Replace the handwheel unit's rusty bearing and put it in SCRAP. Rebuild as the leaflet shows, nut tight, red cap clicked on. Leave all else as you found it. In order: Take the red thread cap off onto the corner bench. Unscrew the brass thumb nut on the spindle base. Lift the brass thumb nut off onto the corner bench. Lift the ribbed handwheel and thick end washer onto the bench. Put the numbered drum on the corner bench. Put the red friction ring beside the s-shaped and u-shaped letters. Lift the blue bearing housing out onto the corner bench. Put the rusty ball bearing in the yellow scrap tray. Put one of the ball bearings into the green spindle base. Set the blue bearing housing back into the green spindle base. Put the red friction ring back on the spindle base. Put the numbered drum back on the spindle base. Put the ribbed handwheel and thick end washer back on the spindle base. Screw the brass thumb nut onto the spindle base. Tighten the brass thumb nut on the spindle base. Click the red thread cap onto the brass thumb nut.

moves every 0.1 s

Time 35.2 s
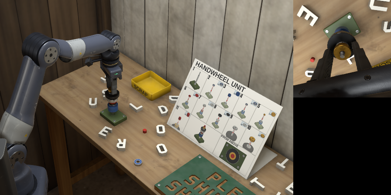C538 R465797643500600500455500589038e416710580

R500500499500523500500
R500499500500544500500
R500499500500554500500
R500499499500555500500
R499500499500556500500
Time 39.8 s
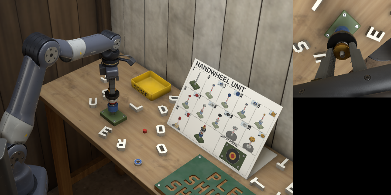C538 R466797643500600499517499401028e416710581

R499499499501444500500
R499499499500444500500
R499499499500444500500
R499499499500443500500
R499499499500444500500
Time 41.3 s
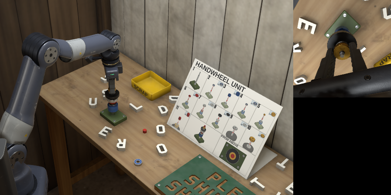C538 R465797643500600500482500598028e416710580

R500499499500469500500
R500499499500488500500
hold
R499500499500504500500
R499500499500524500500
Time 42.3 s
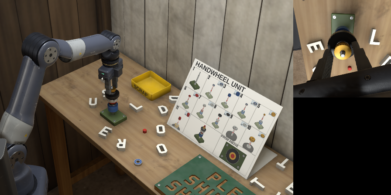C538 R465797643500600500557500582038e416710580

R500499500500556500500
R500499500499555500500
R499500500499555500500
R499500499500556500500
R500499499500556500500
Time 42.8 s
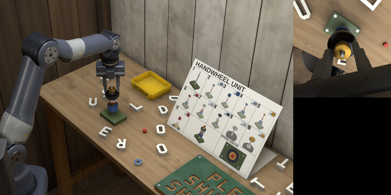C538 R465797643500600500600500491038e415710580

R500499499500556500500
R500500499500555500500
R499500499500556500500
R499499500500556500500
R499499500500555500500
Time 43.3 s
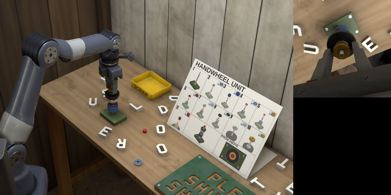C538 R465797643500600500543500410038e415710581

R500499499500555500500
R500500499500556500500
R500500500500555500500
R500499500500556500500
R499499499500556500500
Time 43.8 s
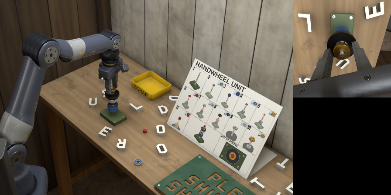C538 R465797643500600500443500418038e416710581

R499499499500555500500
R500500499500555500500
R500500500500556500500
R500500500500557500500
R500499499500552500500
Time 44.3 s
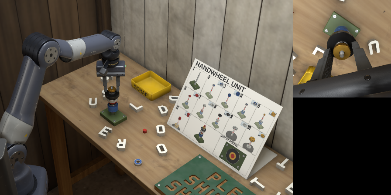C538 R465797643500600500400500507038e416710581

R500499499500532500500
R499499499500512500500
hold
R500499500500500500462
hold
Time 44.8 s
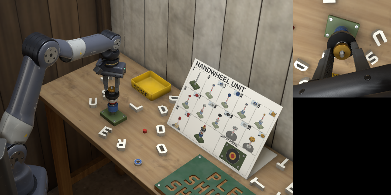C538 R465797643500600500404499526035e416710580

R500500499
hold
hold
hold
R499498499500492500500
R499497499500481500500
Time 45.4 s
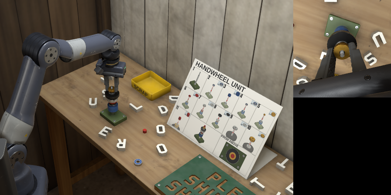C538 R465797643499600500402499518027e416710580

R499497499500465500500
R499497499500452500500
R499497499500445500500
R499497499501444500500
R499497499501445500500
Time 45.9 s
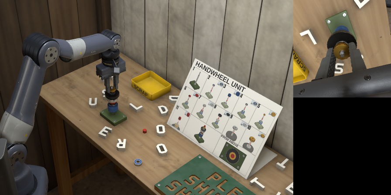C538 R465797643500600500419499441027e416710581

R499497499501444500500
R499497499501444500500
R499497499501443500500
R499497499501444500500
R499497499501444500500
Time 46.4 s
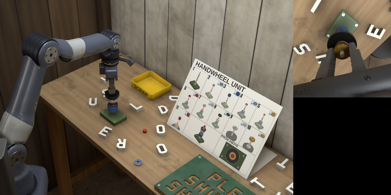C538 R466797643500600499521499402027e416710581

R499497499501444500500
R499497499501444500500
R499497499501444500500
R499497499501445501500
R499497499500443501500
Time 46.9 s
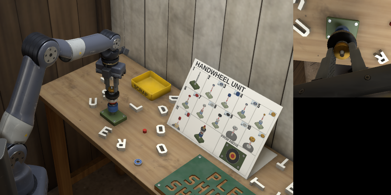C538 R466797643501600500595499468027e415710580

R499497499500444500500
R499497499501444500500
R499497499500444501500
R499497499500444500500
R499497499500444500500
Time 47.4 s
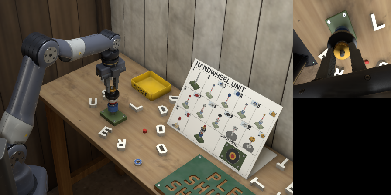C538 R465797643501600500575500566027e415710580

R499497499500443500500
R499497499500445500500
R499497499500445500500
R499498499500444500500
R500500499500445500500
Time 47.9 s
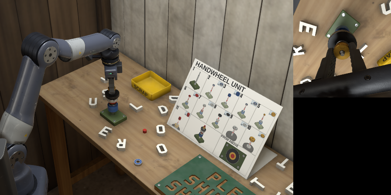C538 R465796643500600500481500598027e415710580

R500500499500448501500
R500499499500466501500
R499499499501489500500
hold
hold
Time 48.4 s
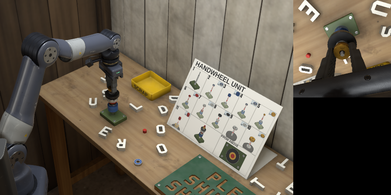C538 R465796643500600501444499583027e415710580

R499491499
R499483499
R499478499
R499480499
R499487499
